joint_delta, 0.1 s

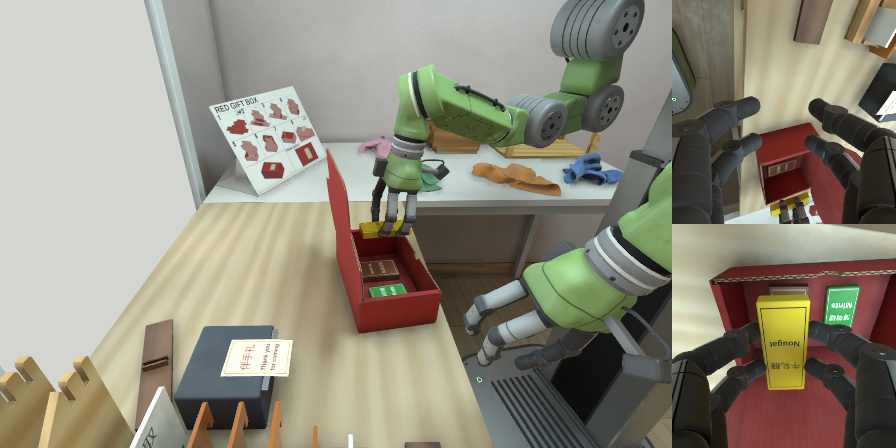R joints -15 -22 96 38 43 -128 -28, 512 -94 904, 16 -1 -99, 3 100 -1, 34, tips 18 -25 146, 18 26 146, -18 26 146, -18 -24 146. L joints 18 -23 65 88 84 -149 -128, 480 235 928, 34 -26 -90, 94 0 35, 40, tips 18 28 147, 18 -28 147, -18 -28 147, -18 28 146. Torso joints 660. Base. Camera 718 470 1258, -15 -85 -51, -98 18 -1

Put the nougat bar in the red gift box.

R492506498495501503507485t500506498i500491497m500491498r500509497 L500500500500500500500501i500501500m500500500r500501500 B500500500
